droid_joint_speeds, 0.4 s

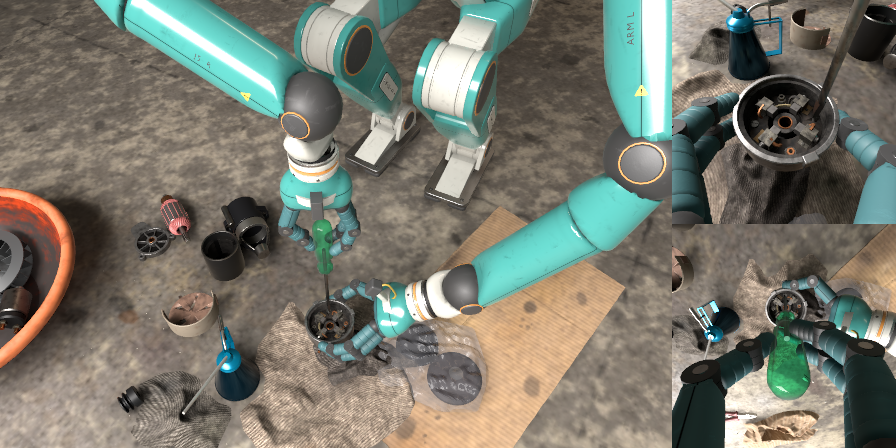R joints 125 28 -103 94 74 -64 -27, 483 55 266, 2 1 -100, -59 81 0, 13, tips 0 -15 145, 12 12 145, -12 18 146. L joints 71 44 -85 64 -126 -26 -97, 506 78 80, 44 -75 -49, -87 -50 -2, 72, tips 0 46 145, 12 -43 146, -12 -43 146. Torso joints 20. Camera 828 325 846, -51 -36 -78, -54 84 -4

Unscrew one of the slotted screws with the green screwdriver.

[0.13, -0.03, -0.15, -0.02, 0.13, 0.14, -2.01, 1.00, 0.000, 0.000, 0.000, 0.000, 0.000, 0.000, 0.000, 0.000, 0.000, 0.25, -0.02, -0.37, -0.15, -0.23, -0.17, 0.37, 0.54, 0.000, 0.000, 0.000, 0.000, 0.000, 0.000, 0.000, 0.000, 0.000, -0.003]
